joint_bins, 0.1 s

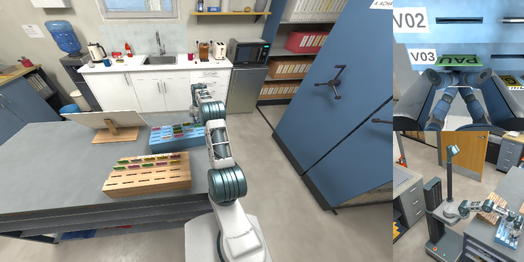R joints -11 5 50 55 1 69 -47, 756 88 77, 10 1 -100, 60 79 6, 3, tips 0 -11 157, 11 0 157, 0 12 157, -12 0 157. Torso joints 588. Base. Camera 21 156 704, 71 -6 -70, -9 -100 0

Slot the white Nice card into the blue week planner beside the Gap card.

128 128 128 128 128 128 128 11 128 126 128 130 128 129 128 130 128 126 128 129 128 128 128 128
